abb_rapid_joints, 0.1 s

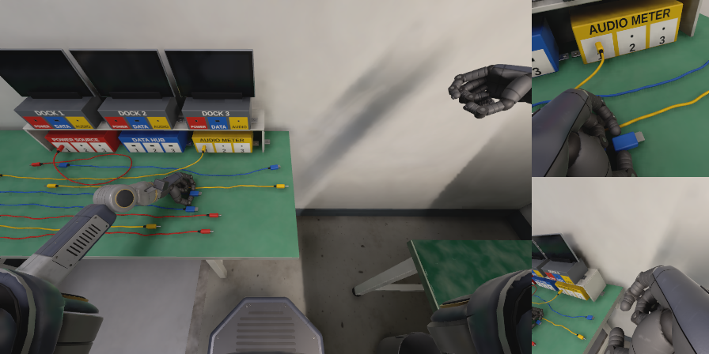R joints 78 88 -71 61 140 -87 -3, 480 -384 1143, -16 81 -56, 98 20 0, 11, tips 17 29 107, 18 66 108, 6 43 74, -10 40 66, -22 39 60. L joints 86 52 -104 94 72 -39 15, 478 238 797, 0 -50 -87, -100 0 0, 10, tips 18 -28 107, 18 -64 108, 6 -43 69, -10 -41 61, -22 -40 55. Torso joints 559. Base. Head 0 54. Camera 106 -1 1410, 59 0 -81, 0 -100 0
T_ROB_R: MoveAbsJ [78.1,87.9,-70.5,61.2,139.6,-86.6,-2.6], vmax, fine, tool0;
T_ROB_R: g_MoveTo 11.0;
T_ROB_R: Set_thumb [17.5,28.7,106.8];
T_ROB_R: Set_index [17.9,65.9,107.5];
T_ROB_R: Set_middle [6.0,43.3,74.3];
T_ROB_R: Set_ring [-9.8,40.2,66.2];
T_ROB_R: Set_little [-21.5,38.9,59.9];
T_ROB_L: MoveAbsJ [85.7,52.2,-103.5,93.9,71.5,-38.5,14.8], vmax, fine, tool0;
T_ROB_L: g_MoveTo 10.4;
T_ROB_L: Set_thumb [18.0,-28.3,106.6];
T_ROB_L: Set_index [17.8,-64.0,108.0];
T_ROB_L: Set_middle [6.0,-43.3,68.6];
T_ROB_L: Set_ring [-9.7,-41.3,61.1];
T_ROB_L: Set_little [-21.5,-40.0,55.3];
Set_torso [558.8];
Set_base [0.0,0.0,0.0];
Set_head [0.1,54.0];

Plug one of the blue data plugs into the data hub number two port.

T_ROB_R: g_MoveTo 11.6;
T_ROB_R: Set_thumb [17.5,28.6,106.8];
T_ROB_R: Set_index [17.6,65.3,107.6];
T_ROB_R: Set_middle [6.0,43.3,74.6];
T_ROB_R: Set_ring [-9.6,40.3,66.4];
T_ROB_R: Set_little [-21.3,39.3,59.9];
T_ROB_L: MoveAbsJ [85.6,52.1,-103.6,93.8,71.4,-38.5,14.8], vmax, fine, tool0;
T_ROB_L: g_MoveTo 7.5;
T_ROB_L: Set_thumb [17.0,-31.3,106.6];
T_ROB_L: Set_index [17.8,-60.0,108.0];
T_ROB_L: Set_middle [6.0,-43.3,74.6];
T_ROB_L: Set_ring [-9.7,-40.3,66.1];
T_ROB_L: Set_little [-21.5,-39.0,59.3];
Set_base [0.0,0.1,0.0];
Set_head [-0.1,53.8];
